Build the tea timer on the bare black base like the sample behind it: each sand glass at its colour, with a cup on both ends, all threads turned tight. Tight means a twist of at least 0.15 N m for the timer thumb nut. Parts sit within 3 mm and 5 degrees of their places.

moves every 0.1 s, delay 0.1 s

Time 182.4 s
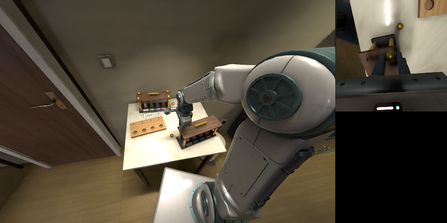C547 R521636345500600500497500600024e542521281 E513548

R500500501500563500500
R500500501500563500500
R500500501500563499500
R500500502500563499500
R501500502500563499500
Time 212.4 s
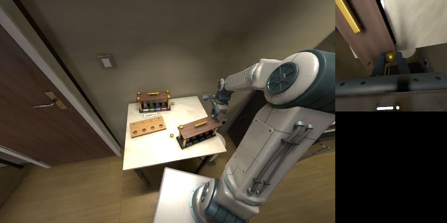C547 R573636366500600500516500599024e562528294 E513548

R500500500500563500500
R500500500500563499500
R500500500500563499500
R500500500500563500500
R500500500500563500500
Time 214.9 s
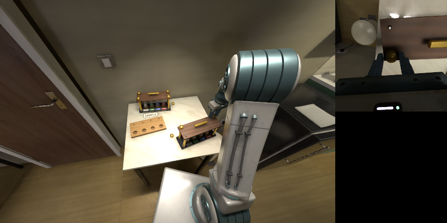C547 R573636366500600500413500450033e543528299 E513548

R499500500500442500500
R500500500500440500500
R500500500500440501500
R500500500500440501500
R500500500500440500500
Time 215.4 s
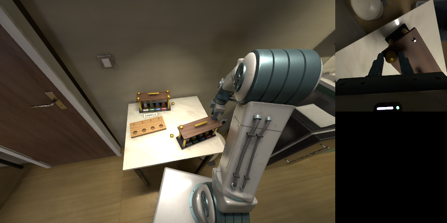C547 R573636366500600500500500400033e549528298 E513548

R500500500500440500500
R500500500500440501500
R500500500500440501500
R500500500500440500500
R500500500500440500500
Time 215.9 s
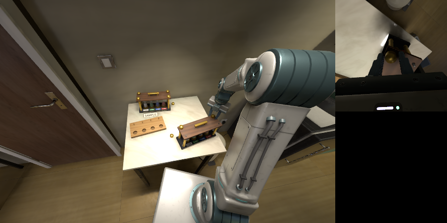C547 R573636366500600500588500452033e554527296 E513548

R500500500500440500500
R500500500500440500500
R500500500500440500500
R500500500500440500500
R500500500500440500500
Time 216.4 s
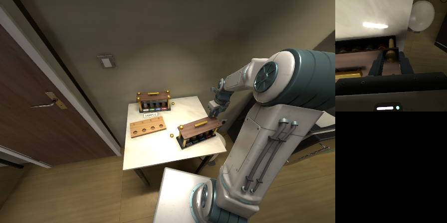C547 R573636366500600500584500555033e558527295 E513548

R500500500500440500500
R500500500500440500500
R500500500500441501500
R500499500500441500500
R500499500500440500500
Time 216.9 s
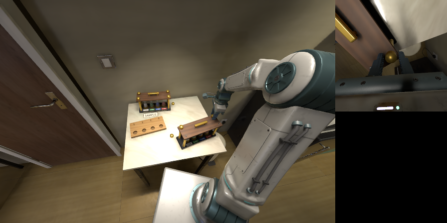C547 R573636366500600500504500600033e563528294 E513548

R500500500500440500500
R500500500500444500500
R500500500500464500500
R500500500500485500500
hold
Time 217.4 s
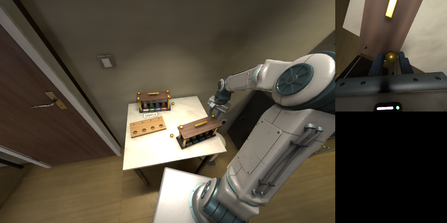C547 R573636366500600500426500568033e568528293 E513548

hold
R500500499500524500485
R500500499500547500500
R500500500500558500500
R500500500500558500500
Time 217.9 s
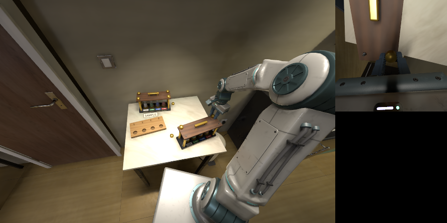C547 R573636366500600500470500595024e565528293 E513548

R500500500500558500493
R500500500500559500500
R500500500500559500500
R500500500500558500500
R500500500500558500500
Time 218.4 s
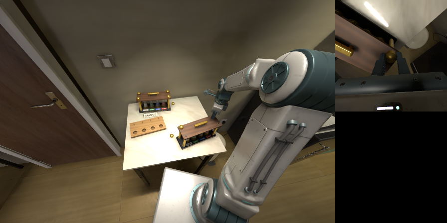C547 R573636366500600500567500574024e560527295 E513548

R500500500500558499500
R500500500500558499504
R501500500500558500500
R501500500500559500500
R501500501500559500500
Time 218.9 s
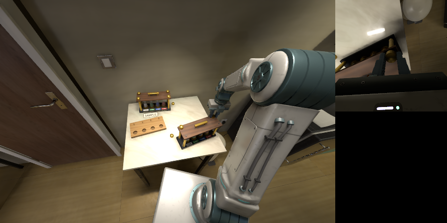C547 R573636365500600500598500480024e555527296 E513548

R501500500500558499500
R501500500500558499500
R501500500500559499500
R501500500500559500500
R501500500500558500500
